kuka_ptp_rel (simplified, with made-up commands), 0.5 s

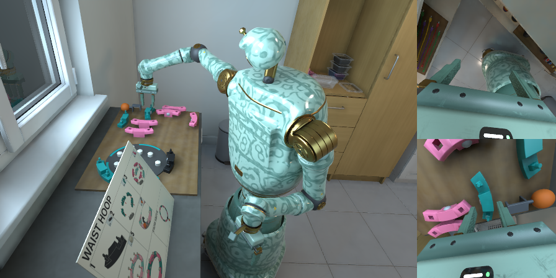R joints 27 100 -40 77 130 -82 -58, 351 -670 864, 0 1 -100, 88 -48 0, 46. L joints -17 -1 -1 136 51 -137 52, 254 237 692, 0 0 -100, 0 -100 0, 110. Torso joints 252. Base. Camera 697 665 1533, -42 -73 -54, -89 45 8

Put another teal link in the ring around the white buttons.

R: PTP_REL {A1 -0.33, A2 -1.69, A3 -0.01, A4 -0.85, A5 -1.47, A6 0.78, A7 -0.20}
R: GRIP(48.8)
